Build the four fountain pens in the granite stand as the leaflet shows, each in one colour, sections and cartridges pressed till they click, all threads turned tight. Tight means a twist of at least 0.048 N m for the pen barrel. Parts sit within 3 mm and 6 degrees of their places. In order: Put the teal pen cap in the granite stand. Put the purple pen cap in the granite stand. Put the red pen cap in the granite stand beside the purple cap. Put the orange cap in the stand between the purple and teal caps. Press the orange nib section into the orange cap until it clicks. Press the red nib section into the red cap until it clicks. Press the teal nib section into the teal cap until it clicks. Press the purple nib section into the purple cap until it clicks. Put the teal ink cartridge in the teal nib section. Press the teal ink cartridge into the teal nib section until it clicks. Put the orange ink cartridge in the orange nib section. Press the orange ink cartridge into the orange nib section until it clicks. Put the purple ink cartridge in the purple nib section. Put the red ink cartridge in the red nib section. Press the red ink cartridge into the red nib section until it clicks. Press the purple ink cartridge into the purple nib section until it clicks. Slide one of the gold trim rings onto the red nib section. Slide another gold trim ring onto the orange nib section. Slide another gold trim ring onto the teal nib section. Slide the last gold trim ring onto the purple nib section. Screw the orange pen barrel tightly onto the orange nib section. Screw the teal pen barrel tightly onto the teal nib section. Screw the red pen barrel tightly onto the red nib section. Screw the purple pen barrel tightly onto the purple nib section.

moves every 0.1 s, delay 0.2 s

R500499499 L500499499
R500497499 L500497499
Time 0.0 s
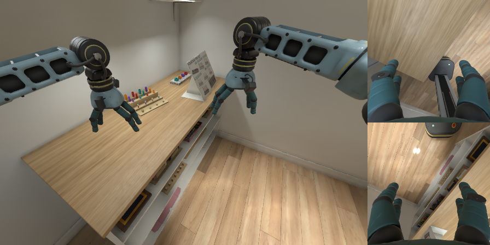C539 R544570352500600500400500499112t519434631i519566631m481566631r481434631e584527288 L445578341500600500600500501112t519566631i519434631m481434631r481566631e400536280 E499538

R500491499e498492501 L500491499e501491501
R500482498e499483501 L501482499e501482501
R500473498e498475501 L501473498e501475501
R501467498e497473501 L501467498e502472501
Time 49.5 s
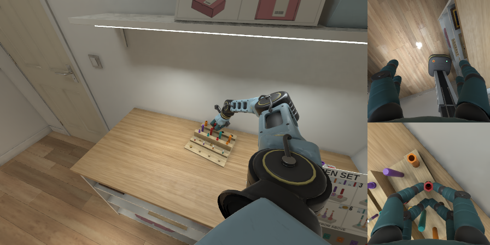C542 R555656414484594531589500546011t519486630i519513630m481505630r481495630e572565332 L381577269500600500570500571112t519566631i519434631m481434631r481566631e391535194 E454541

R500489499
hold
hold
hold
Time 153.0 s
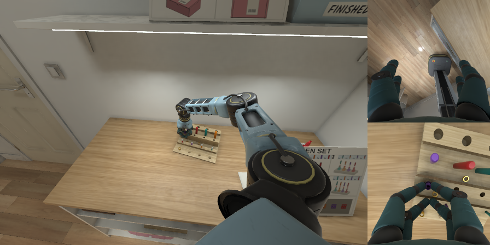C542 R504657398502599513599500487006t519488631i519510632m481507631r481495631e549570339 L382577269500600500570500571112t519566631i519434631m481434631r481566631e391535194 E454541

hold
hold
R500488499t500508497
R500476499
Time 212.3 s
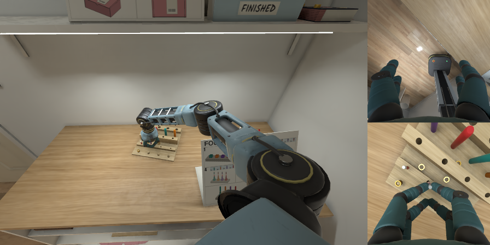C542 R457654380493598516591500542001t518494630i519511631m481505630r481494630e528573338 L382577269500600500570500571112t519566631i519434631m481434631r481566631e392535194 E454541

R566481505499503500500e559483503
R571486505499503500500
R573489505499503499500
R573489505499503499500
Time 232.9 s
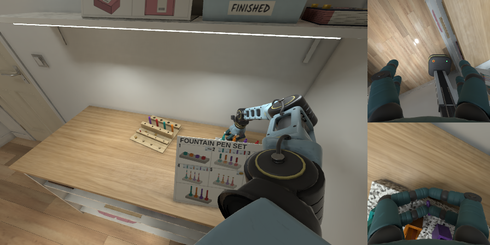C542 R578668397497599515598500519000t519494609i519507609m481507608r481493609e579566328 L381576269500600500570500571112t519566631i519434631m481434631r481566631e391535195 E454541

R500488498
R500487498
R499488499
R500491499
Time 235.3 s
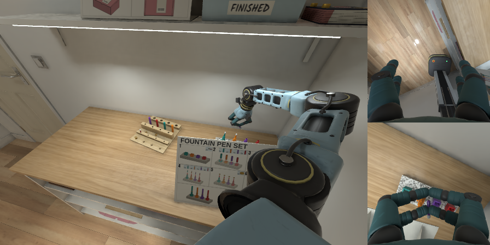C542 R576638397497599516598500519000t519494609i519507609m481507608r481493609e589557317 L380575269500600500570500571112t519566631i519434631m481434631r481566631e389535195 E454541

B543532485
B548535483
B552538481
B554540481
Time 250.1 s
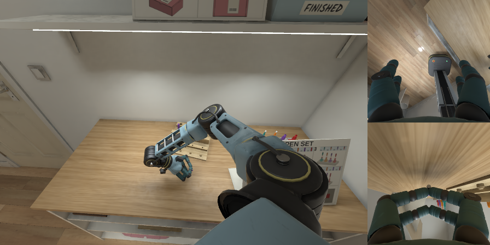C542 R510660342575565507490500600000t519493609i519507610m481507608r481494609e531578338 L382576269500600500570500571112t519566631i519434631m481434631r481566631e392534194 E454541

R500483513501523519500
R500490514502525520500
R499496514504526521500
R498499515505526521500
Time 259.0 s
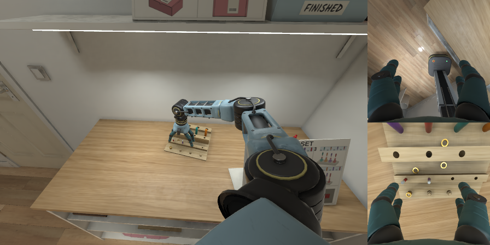C542 R499655383500600500596500471112t519434631i519566631m481566631r481434631e554573338 L382576269500600500570500571112t519566631i519434631m481434631r481566631e392534194 E454541

R501499498t500512500i500488500r500512500
Rt500511500i500489500m500489500r500511500
Rt500512500i500489500m500489500r500511500
Rt500512500i500489500m500489500r500511500
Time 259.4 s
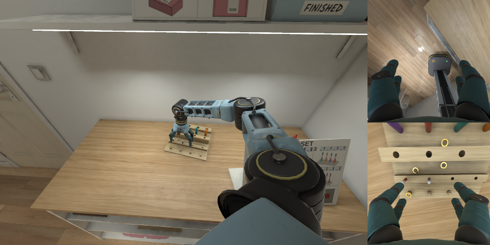C542 R499655383500600500596500471088t519448631i519552631m481553631r481447631e555573337 L382576269500600500570500571112t519566631i519434631m481434631r481566631e392534194 E454541

R500499499t500511500i500489500m500489500r500511500
Rt500512500i500489500m500490500r500511500
Rt500512500i500489500m500489500r500511500
Rt500512500i500489500m500489500r500511500
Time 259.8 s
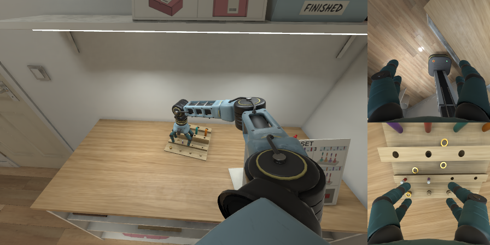C542 R499655383500600500596500471065t519461631i519542631m481542632r481458632e554573338 L382576269500600500570500571112t519566631i519434631m481434631r481566631e392534194 E454541

Rt500512500i500488500m500489500r500512500
Rt500512500i500488500m500488500r500512500
Rt500512500i500487500m500488500r500513500
Rt500506500i500487500m500487500r500513500
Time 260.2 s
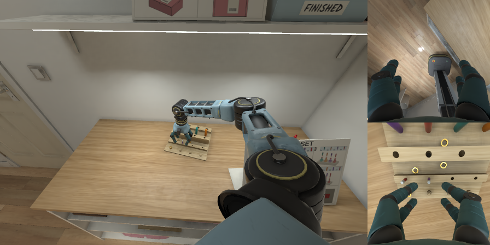C542 R499655383500600500596500471037t519476631i519529632m481530632r481471632e554573338 L382576269500600500570500571112t519566631i519434631m481434631r481566631e392534194 E454541

Rt500504499i500494499m500493499r500506499
Ri500495499m500493499r500505499
Rt500504499i500495498m500495498r500505498
Rt500499500i500499500m500499500r500501500
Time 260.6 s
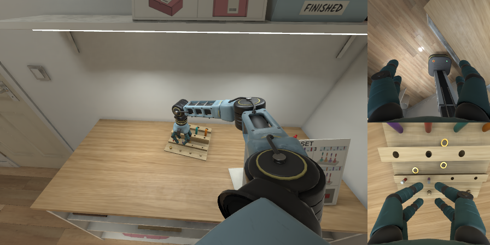C542 R499655383500600500596500471020t519483631i519519631m481519631r481481631e554573338 L382576269500600500570500571112t519566631i519434631m481434631r481566631e392534194 E454541

Rt500502500i500495499m500495499r500505499
R501498498t500499501i500501501m500501501r500499501
Rt500503500i500496499m500496499r500504499
Rt500499501i500501501m500501501r500499501
Rt500499500
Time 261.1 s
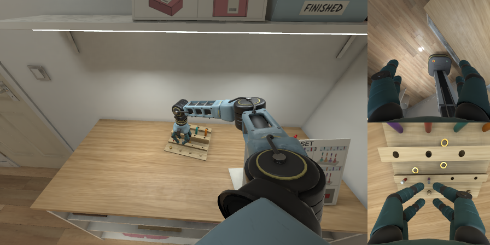C542 R499655383500600500596500471015t519484631i519515631m481516631r481485631e555573337 L382576269500600500570500571112t519566631i519434631m481434631r481566631e392534194 E454541

hold
Rm500501500
Ri500501500
R500500499
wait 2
R501500498
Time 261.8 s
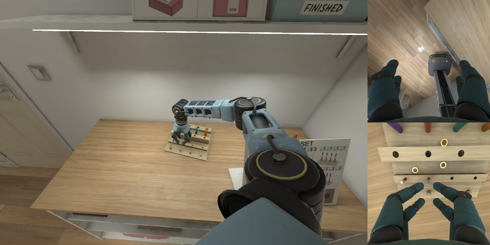C542 R499655383500600500596500471017t519483631i519516631m481517631r481484631e555573337 L382576269500600500570500571112t519566631i519434631m481434631r481566631e392534194 E454541

hold
R501500499
R500500499
hold
R500500499
hold
R501500499
R501500498
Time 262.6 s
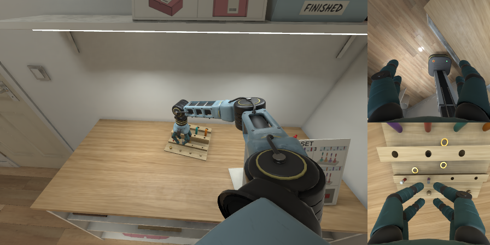C542 R499655383500600500596500471017t519483631i519516631m481517631r481484631e555573337 L382576269500600500570500571112t519566631i519434631m481434631r481566631e392534194 E454541

hold
R500500498
R500500499
hold
R500500499
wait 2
R501500499
hold
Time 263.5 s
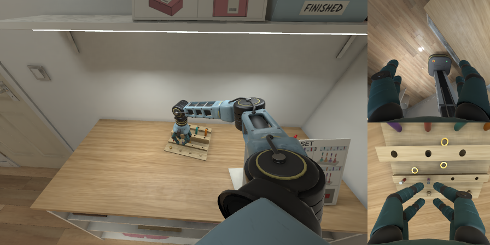C542 R499656383500600500596500471017t519483631i519516631m481517631r481484631e554573337 L382576269500600500570500571112t519566631i519434631m481434631r481566631e392534194 E454541

hold
R500500499
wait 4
R500500498
hold
hold
hold
R500509499
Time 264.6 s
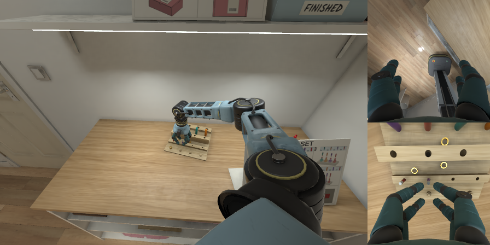C542 R499657383500600500596500471017t519483631i519516631m481517631r481484631e554573337 L382576269500600500570500571112t519566631i519434631m481434631r481566631e392534194 E454541

R500518499t500505500i500495500m500495500r500506500
R500517499
Rt500505500i500495500
Rt500505500i500495500m500495500r500506500
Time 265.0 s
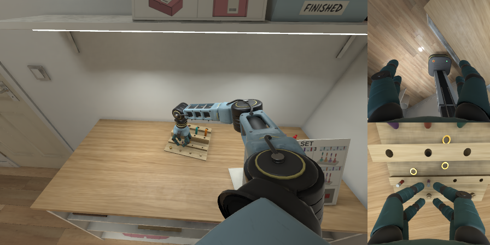C542 R499661383500600500596500471010t519487631i519513631m481513631r481488631e552575337 L382576269500600500570500571112t519566631i519434631m481434631r481566631e392534194 E454541

Rt500505500i500495500m500495500r500506500
Rt500505500i500495500m500495500r500506500
Rt500499500i500499500m500495500
Rt500502499i500497498m500499499r500502499
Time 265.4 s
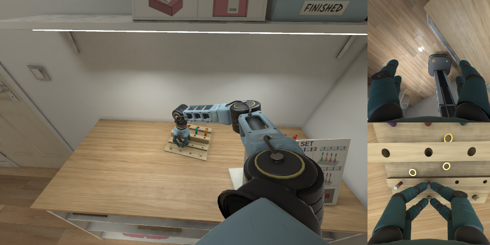C542 R499662383500600500596500471004t519491632i519511632m481509631r481493631e552576337 L382576269500600500570500571112t519566631i519434631m481434631r481566631e392534194 E454541

Rt500507497i500489495m500492496r500509495
Rt500513494i500482491m500485492r500516491
Rt500515493i500478489m500480489r500521488
Rr500519489
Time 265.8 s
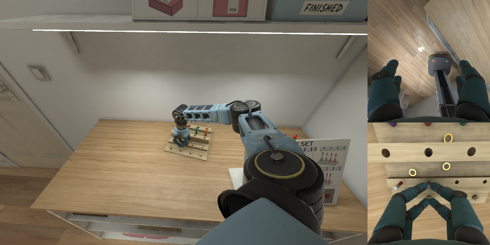C542 R499662383500600500596500471002t519491631i519510631m481507630r481496631e552576337 L382576269500600500570500571112t519566631i519434631m481434631r481566631e392534194 E454541

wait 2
R501490499
R501481499
R500470499
R500464498
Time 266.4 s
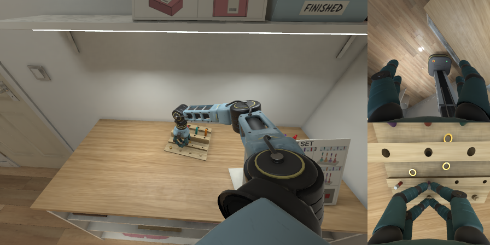C542 R499660383500600500596500471001t519492631i519509631m481507630r481496630e554575337 L382576269500600500570500571112t519566631i519434631m481434631r481566631e392534194 E454541

R500464498
R500470498
R500481499
R500490499
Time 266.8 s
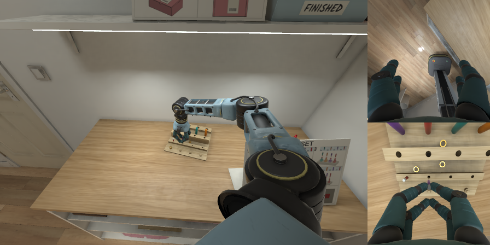C542 R499649383500600500596500471001t519492631i519509631m481507630r481496630e557570337 L382576269500600500570500571112t519566631i519434631m481434631r481566631e392534194 E454541

hold
hold
hold
hold
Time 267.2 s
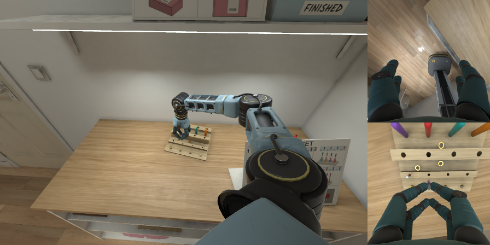C542 R499645383500600500596500471001t519492631i519509631m481507630r481496630e557570337 L382576269500600500570500571112t519566631i519434631m481434631r481566631e392534194 E454541

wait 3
B498498499
B491491495
B481481491
B471471486
B464464482
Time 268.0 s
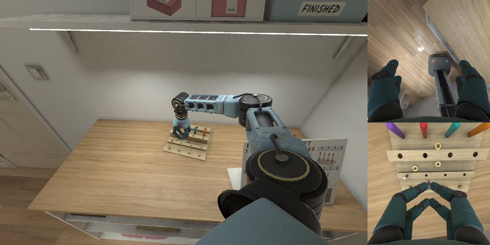C542 R500645383501600500596499471001t519492631i519509631m481507630r481496630e558570338 L383577269501600500570499571112t519566631i519434631m481434631r481566631e392534193 E454541

B458459479
R502500499 B456456479
B456456479
B460460480
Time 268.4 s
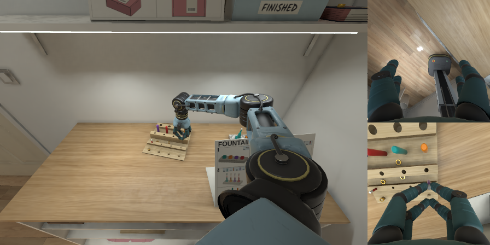C542 R499645383500600500596500471001t519492631i519509631m481507630r481496630e557570337 L382576269500600500570500571112t519566631i519434631m481434631r481566631e391534194 E454541

B465466482
B472473486
B481481491
B491491496
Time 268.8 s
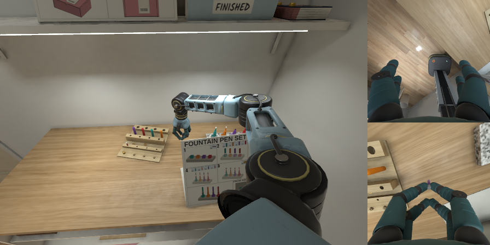C542 R498646383500600500596500471001t519492631i519509631m481507630r481496630e555570337 L381576269500600500570500571112t519566631i519434631m481434631r481566631e390535194 E454541

hold
hold
hold
hold
